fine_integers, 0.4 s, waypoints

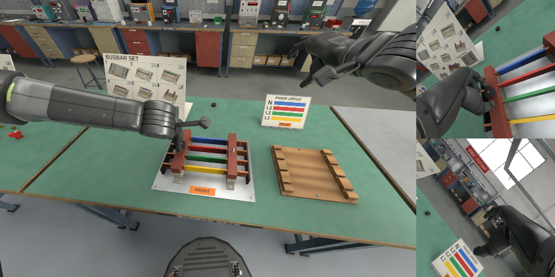R 527 -300 321, 63 -10 -77, 76 24 60, 79, tips 15 0 125, 24 94 125, 7 94 125, -10 40 66, -22 39 59. L 454 76 95, 0 2 -100, -100 -3 0, 23, tips 15 -20 124, 15 -73 125, 6 -43 74, -10 -39 65, -21 -39 59. Base. Camera 117 -7 482, 68 -4 -74, -6 -100 0
52734,-29975,32089,15760,19425,4544,7876,1460,14,12464,2364,9366,12537,663,9414,12541,-974,4031,6568,-2159,3935,5931,45377,7566,9457,-22507,21760,271,2343,1542,-1992,12377,1525,-7329,12516,641,-4340,7382,-962,-3941,6519,-2105,-3921,5906,0,0,0

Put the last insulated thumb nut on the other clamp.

52721,-29959,32100,15756,19425,4538,7886,1466,19,12467,2361,9385,12534,660,9432,12541,-978,4029,6579,-2142,3937,5937,45504,6917,13789,-22420,22024,110,2381,1545,-1964,12384,1522,-7305,12516,669,-4371,7387,-966,-3948,6548,-2140,-3937,5865,1,0,-4
